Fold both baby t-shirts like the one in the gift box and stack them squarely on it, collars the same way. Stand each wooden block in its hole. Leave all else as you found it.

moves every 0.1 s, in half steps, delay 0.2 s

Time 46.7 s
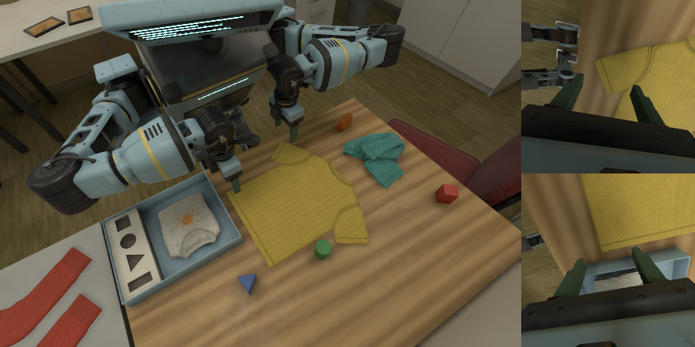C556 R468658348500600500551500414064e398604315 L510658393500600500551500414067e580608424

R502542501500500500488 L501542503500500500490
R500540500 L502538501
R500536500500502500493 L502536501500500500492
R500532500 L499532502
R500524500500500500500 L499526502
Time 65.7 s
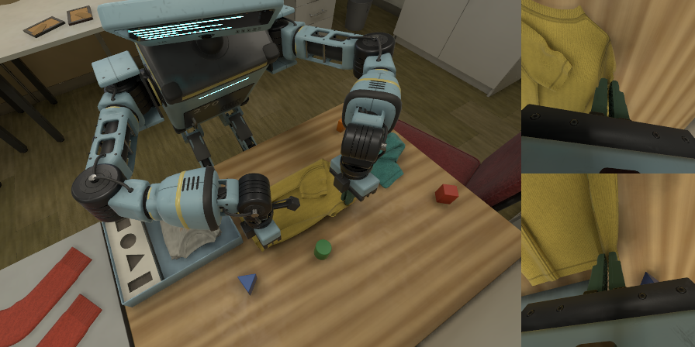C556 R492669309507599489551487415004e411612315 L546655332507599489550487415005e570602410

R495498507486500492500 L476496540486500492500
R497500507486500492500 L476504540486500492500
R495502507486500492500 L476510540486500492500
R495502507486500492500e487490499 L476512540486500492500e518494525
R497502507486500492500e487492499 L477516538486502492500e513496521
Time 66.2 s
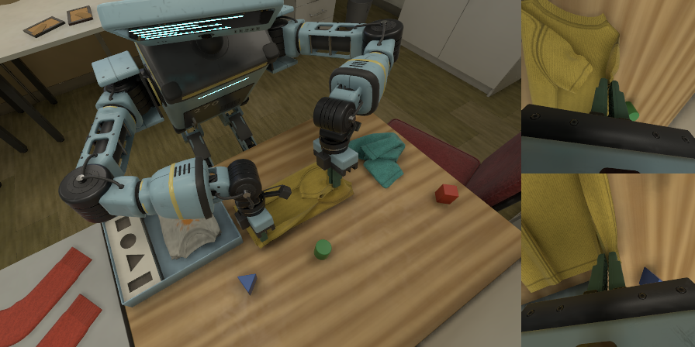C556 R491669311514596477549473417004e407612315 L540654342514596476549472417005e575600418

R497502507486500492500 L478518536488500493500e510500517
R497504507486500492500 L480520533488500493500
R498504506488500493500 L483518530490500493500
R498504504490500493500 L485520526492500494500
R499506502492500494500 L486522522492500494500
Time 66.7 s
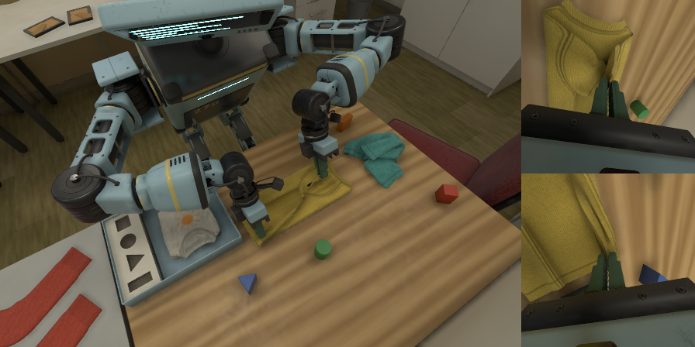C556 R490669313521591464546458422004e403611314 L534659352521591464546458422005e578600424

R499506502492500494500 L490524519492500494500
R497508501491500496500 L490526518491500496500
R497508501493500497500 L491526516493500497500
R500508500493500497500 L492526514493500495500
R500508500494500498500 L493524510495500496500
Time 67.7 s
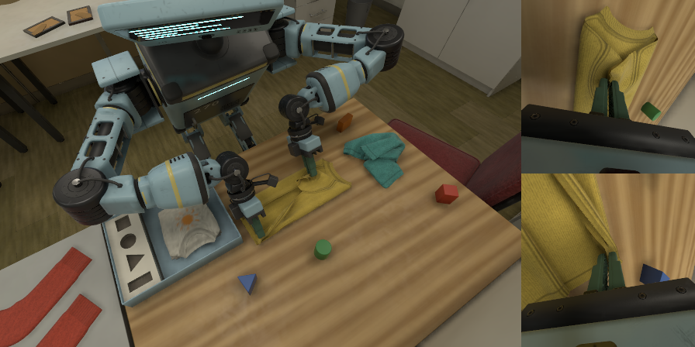C556 R489673314527584454543446428004e402614314 L530670360527584453543446428005e580607424

R502500496499500497500 L505500493
R502498494 L507500488499500497500
R502496494 L505500487
R504496495 L504498491
hold
R500498500500500500504 L503498499500500500504
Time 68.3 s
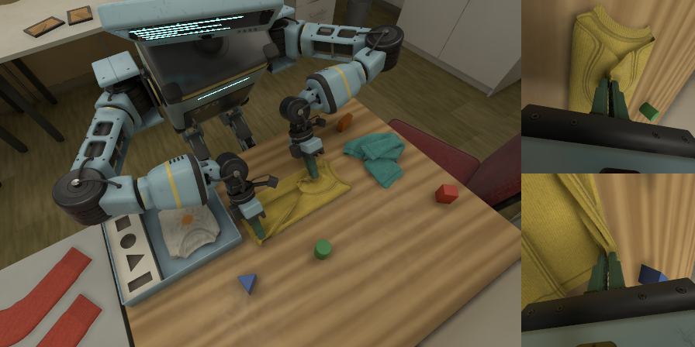C556 R490672313528584453543446428004e401614314 L531670358528584453542445428005e579607423

L500498500
R497498501498500499508 L499498502500500500507
hold
R499498502500500500504 L498498504500500500504
R498498504
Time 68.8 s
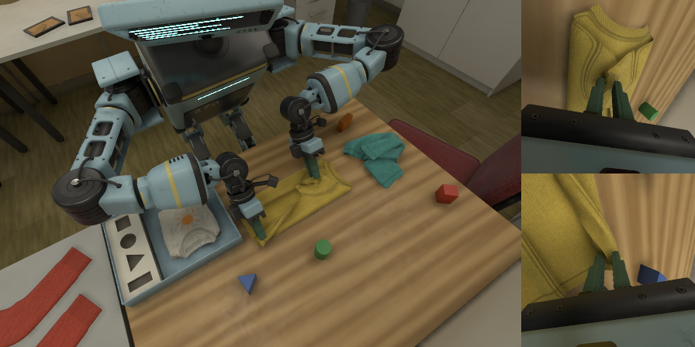C556 R490672313529583453542445428013e401614314 L531669358528584453542445428014e579607423

R498498506500500500503 L496498505500500500503e500494500
R496496509502500501500 L493496510502500501500e498490499
R492494514503500503500 L488494517503500503500e499492502
R488494519505500504500 L486492522505500504500e502490505
R488492523507500505503 L485490526507500503503
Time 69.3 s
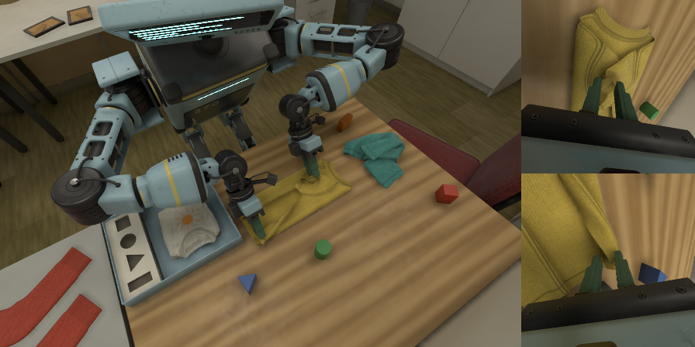C556 R488671315528584454543446427020e401613314 L529668360527585454543447427021e579606424

R485492526509500504500 L485488524509500504500
R485490526509500504500 L490488518508500506500
R486486522507502503500 L495484507509502504500
R489482521508506501503e497484501 L499482497512506503500
R488480523509510499500e497482501 L499480491514510504500
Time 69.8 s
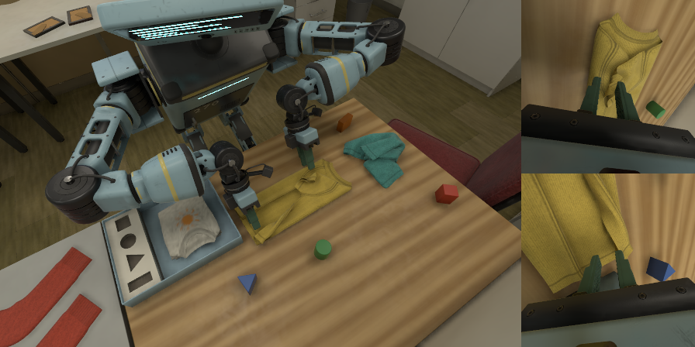C556 R485668321525588460545453424023e400612314 L526665365524588460545453424024e579603425

R488476523512516498500 L499476487514512504504
R488472523512520497500 L497472481516516504500
R488470523513524495500 L496472479518522503500
R488472523513528495500 L497472477519524502500
R489470521513530495503 L498472473517526501500
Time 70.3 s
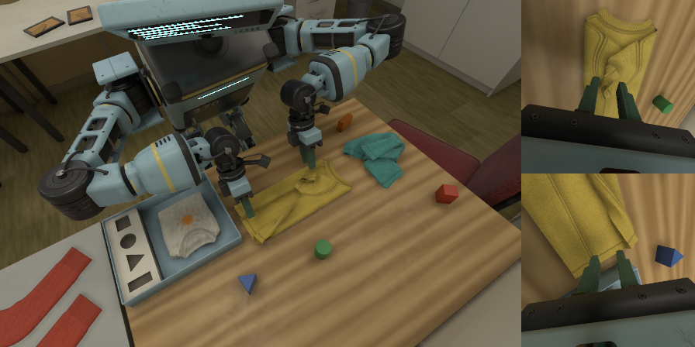C556 R481662327521591465533460414026e399608315 L526659362517594470536466413028e579599424

R489470521512530492500 L497472472517528501500
R491474520512530492500 L496476474517528501500
R493478517511532494500 L493478471514528502500
R495480513511532494500e502488501 L493484471513528501500
R495486511509528493500e499488502 L492488473510528498500e480494474
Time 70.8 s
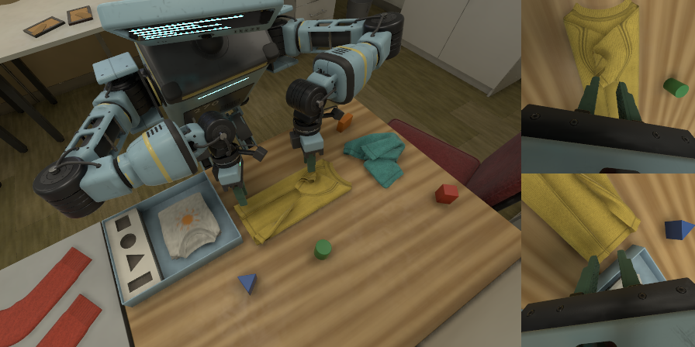C556 R479654333518594470504469405029e399605315 L525651355510598483512481402028e575597419

R498492510509526493500 L491492475508528497503e478486475
R499496508507526494500 L489494474505526498500
R499502506507526494500 L487504475504526500500
R503500503507526494500 L484502471504528500500
R501504503507528494500 L478504469503530499500
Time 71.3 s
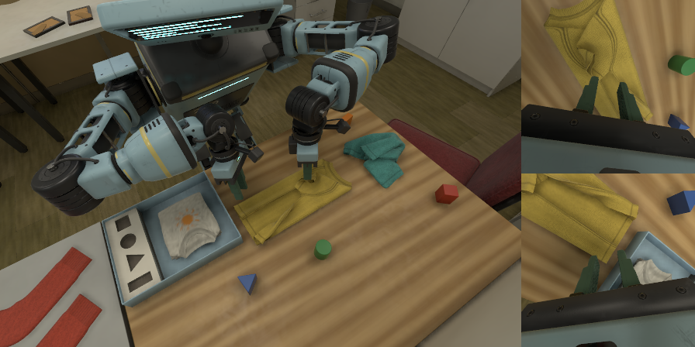C556 R478651336516595474477478405029e400604315 L522649347507599489486490402031e569595412

R500504504507528494500 L473506467503530499500
R502504505507528494500 L471506466504530500500
R502506505506528496500 L472508464504530500500
R502506505508528497503 L470508463504532500500
R503506503509528495500 L468508463504532500500
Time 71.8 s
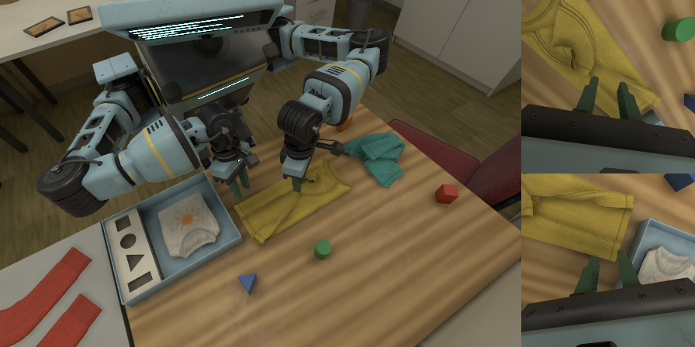C556 R478652337514596476451485414029e401605315 L516650339505600491459494409031e563598404

R503506503507526494500e500498500 L465510464504532502500e462506466
R503508503507526494500 L465512464504530502500e458508467
R503508503506526496500 L465510464504530500500e453508467
R503510503506524496500 L465512465504528500500
R503508503506522496500 L467512466504526502500
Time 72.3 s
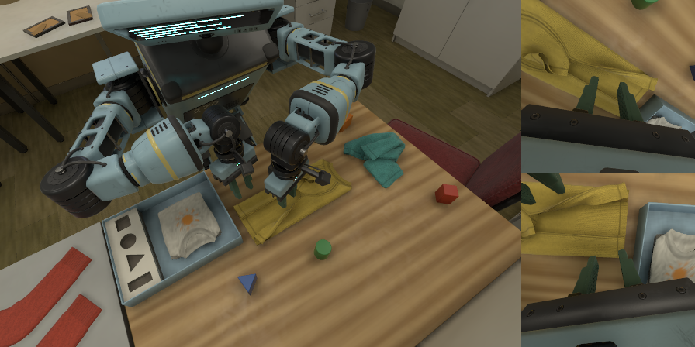C556 R479654338512597479428494430032e403606315 L506653327502600496431498427031e549601393

R503508503505522498500 L469514470504526502500
R503510503505520498500 L471512470504524502500
R504510502503516497500 L472512473502520501500
R502508501503514497500 L476512479502518501500
L488508488
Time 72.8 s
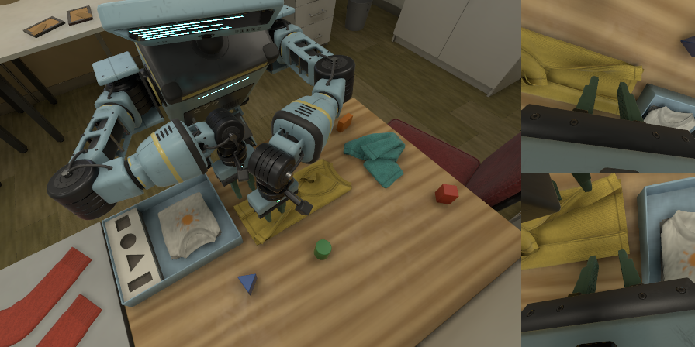C556 R480657339511598481416499445032e404608315 L497657319500600499416500445031e537605386

R500502500
R500500500500500500500 L501500498
R500500500 L500500500500500500500
hold
L504500502
R501500498 L517500512
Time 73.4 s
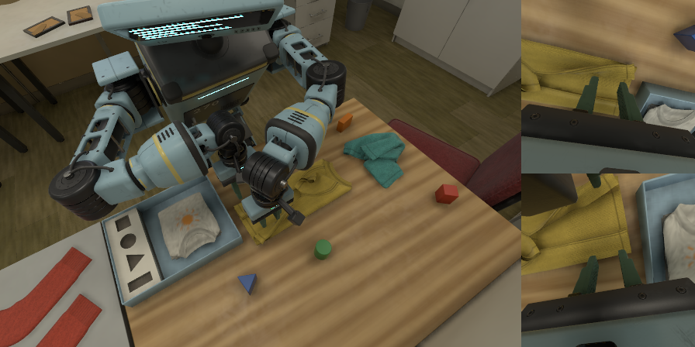C556 R480657339511598482414500448032e404609315 L496658318500600500414500449031e534606384

R502498496502500501496 L534498523500500500495
R501496494 L546498530e554492525
R501496494502500501494 L549500534500500500492e555490528
R501498492 L553500538e557490531
R503498488501502503500 L555498539502500501496e557494535
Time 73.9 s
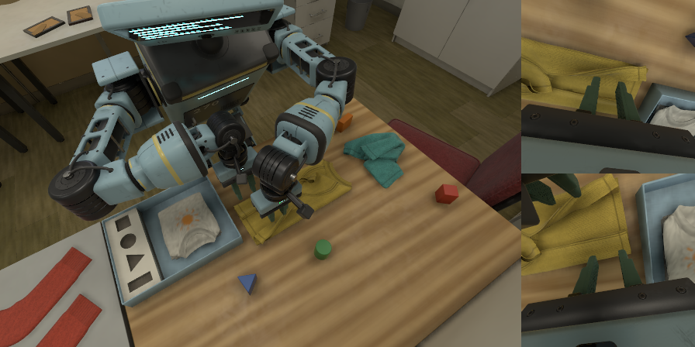C556 R480657338511598483414500448032e404609315 L502658322500600500414500449026e542605388

R504498486503502503500 L556498537
R504498484504500502496 L555500539501500498496
R505498483504500502500 L552500537
R505500483504500502500 L547500533502500501500
R505500483503500503500 L539500530
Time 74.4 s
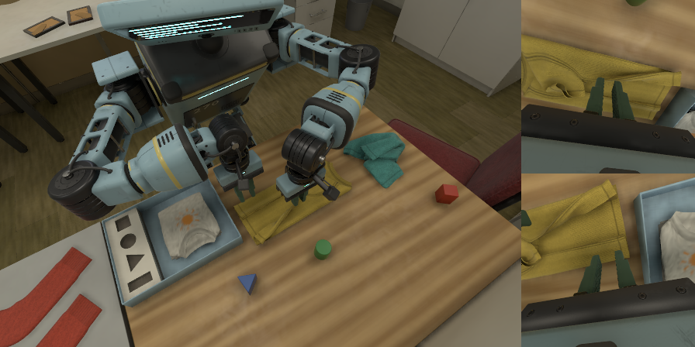C556 R481656335509598485414500449022e404608315 L517657332501600500414500449014e557604398

R507500479503500503495 L533500525500500500496
R509500473506500502500 L528500521
R515504465506500502497 L523502518
R520508452507500505500 L519506517e517496520
R525510446507500505497e525504502 L519508517
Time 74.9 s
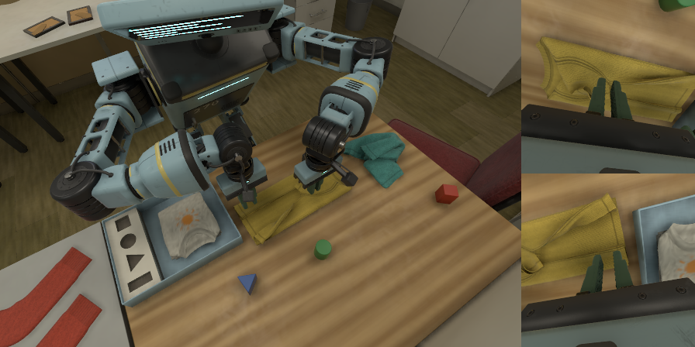C556 R483656329507599489414500449017e405609315 L527657340500600500414500449010e567605406

R530512441507500503500e527504503 L520510515
R531514437507500503500e531504504 L516512513500500500497
R528520440507500505500 L514516513
R525520446507500505500 L510516513
R519520460 L506516511
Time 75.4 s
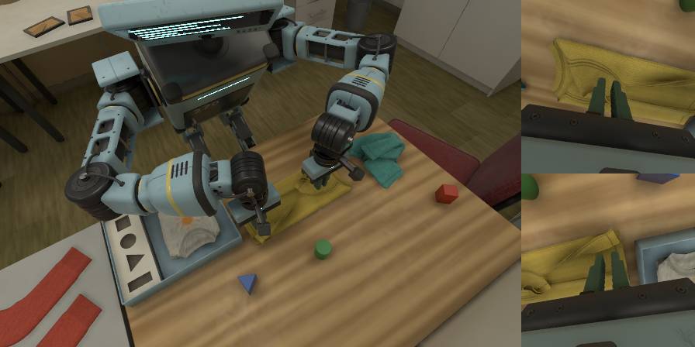C556 R490659314503600496414500449011e411611315 L532660344501600500414500449009e571605411

R514520473502500501503 L505516509
R509522484 L502518510
R503528493500500500494 L500522511
R502532496 L498526510
R501534498 L495528511
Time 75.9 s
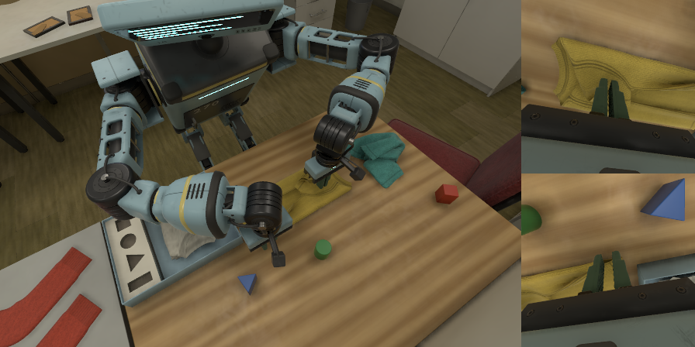C556 R495665304500600500414500449014e418614317 L534664347501600500414500449004e573608413

R501528498 L495524511
R500520500 L495516513
R499508502 L492508514
R498502506 L492504514
R494500508 L492502514
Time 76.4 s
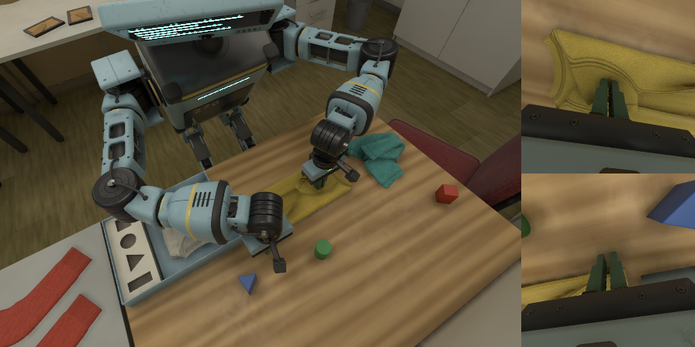C556 R495673304500600500414500449007e419618317 L533671350501600500414500449004e575611415

R493500512 L491500516
R490500518e488492497 L490498518
R488500519 L490500518
R487500521 L488500517
R485500524 L488500517
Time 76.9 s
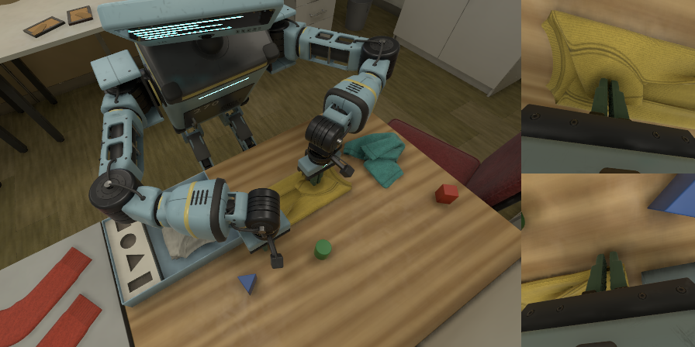C556 R493673307500600500414500449007e417618316 L531671354501600500414500449004e576611417

R485500524 L490500518
R487500525 L490500518
R486500527 L491500516e501494503
R485498526 L492500514e501494503
R485498524 L493500512e501496503
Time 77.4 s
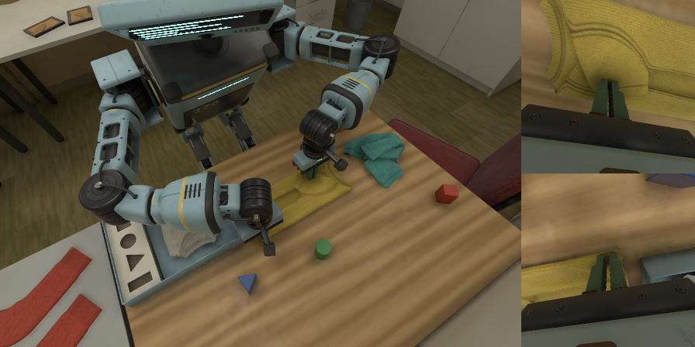C556 R489673314500600500414500449007e411618315 L527671360501600500414500449004e577611418

R486498522500500500503 L493498512
R486494522498500499500 L493492510
R488486523496500498505 L494484508502500501505
R487476525493500495500 L494472508
R487468525492500494505 L495464507500500500504
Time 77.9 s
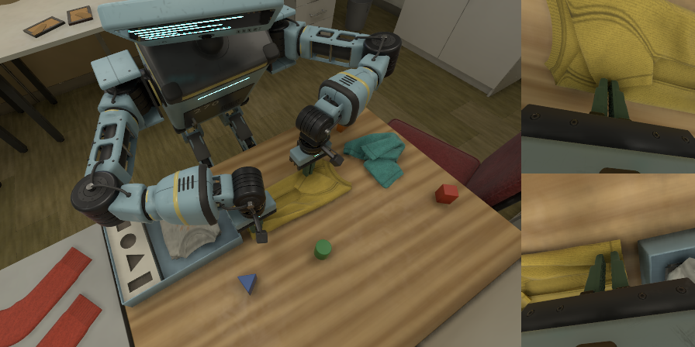C556 R486672320500600499414500449010e408618315 L526670362501600500414500449004e577610419

R490466524492500494500e489478500 L496462505
R492472518491500496500e489476500 L498468506
R494484508 L499480502
hold
hold
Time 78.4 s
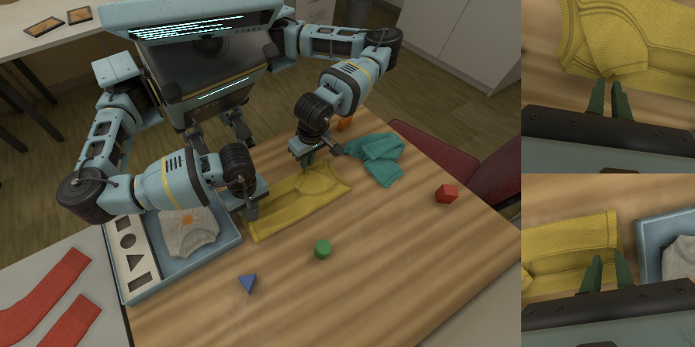C556 R482664326505599491414500449020e404613314 L524661364501600500414500449012e577605420

hold
R495500511498500499500 L500498480500500500503
R490500524495500496505 L498496458500500500506
R486500529493500495500 L493494445
R483500530493500495504 L490494437500500500504e470494459
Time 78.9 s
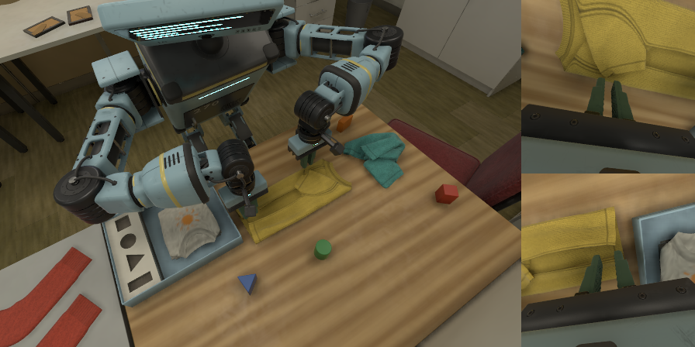C556 R482664328506599490414500449020e403613314 L524660361500600500414500449018e575605417

R483498530493500495500 L487494434e463492454
R486498529493500497500 L482494434500500500503
R491500522494500498500 L478496440
R494500515496500498504 L473498445497500501503
R495502507 L465500450
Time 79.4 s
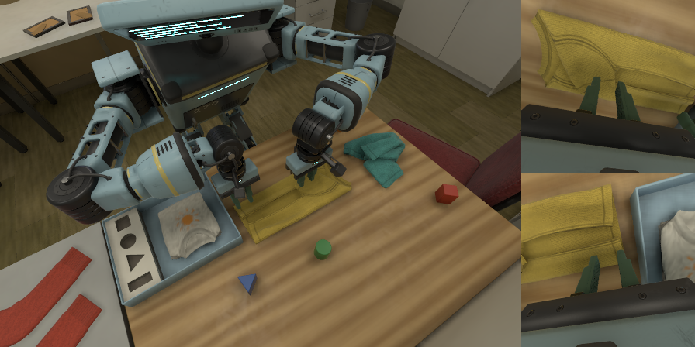C556 R478663335510598484414500449028e401612314 L521659346500600501414501449025e567604407

L457502453498500499503
R499502502 L449504452e444498457
R499502502500500500503 L444506452e440500457
R500504500 L442508452e434502457
R500504500 L443510454500500500504
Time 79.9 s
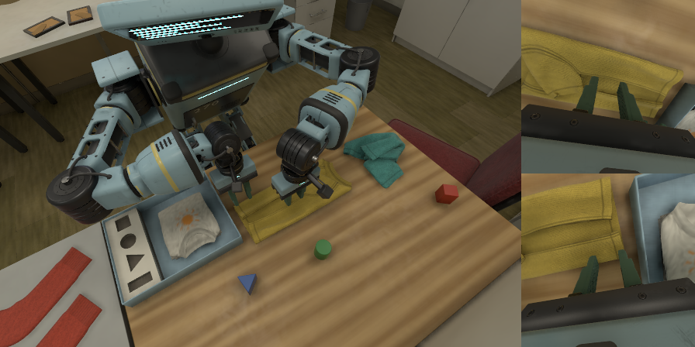C556 R477664337510598482414500449032e401612314 L511659332500600501414500449031e555605395

R500506500 L446510458
R500506500 L451512462
R500506500 L459514469
R500508500 L468514478
R500512500 L478518486
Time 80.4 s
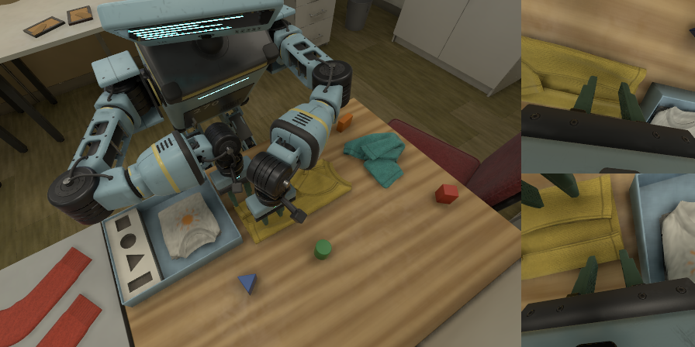C556 R476665337510598482414500449035e401613314 L496662320500600501414500449035e536608385

R500516500 L484524491498500499500
R500522500 L488532493
R500526500 L490534493
R500524500 L493532495
R500520500 L494528498e493508497
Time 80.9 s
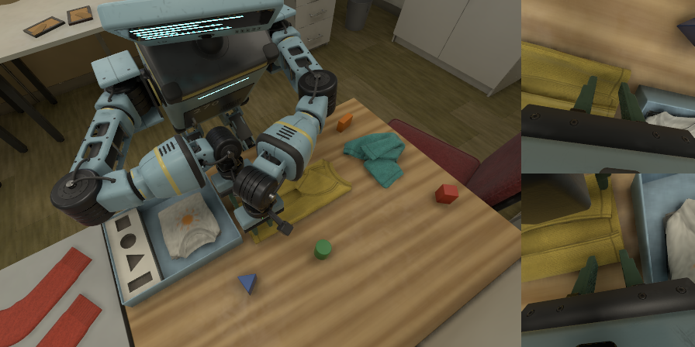C556 R476670337511598482414500449035e401616314 L489669316500600500414500449035e528613382

R500512500 L498516499
hold
R500500500 L500500500
hold
hold
